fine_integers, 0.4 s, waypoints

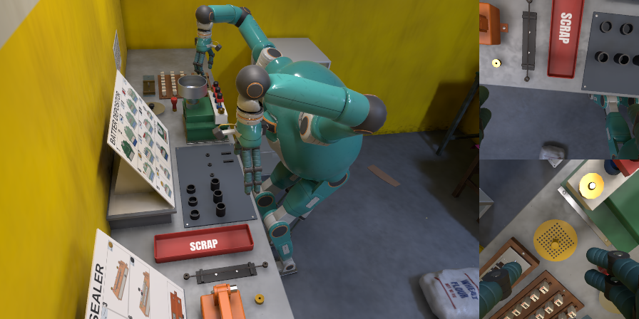R 350 -344 193, -1 0 -100, 68 73 0, 61, tips 0 -45 146, 12 34 147, -12 32 147. L 394 464 301, 0 0 -100, 0 -100 0, 126, tips 0 75 145, 12 -74 147, -12 -74 147. Base. Camera 606 1088 862, -23 -74 -63, -97 25 7
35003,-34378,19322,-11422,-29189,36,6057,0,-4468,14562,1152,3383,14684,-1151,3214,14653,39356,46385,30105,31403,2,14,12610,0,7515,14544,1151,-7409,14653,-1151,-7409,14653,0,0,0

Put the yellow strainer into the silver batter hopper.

36196,-37368,10409,-11431,-29226,77,3274,0,-2703,14565,1152,2182,14684,-1151,2113,14653,39363,46405,30115,31420,1,6,12610,0,7515,14544,1152,-7409,14653,-1152,-7409,14653,5,-1,3
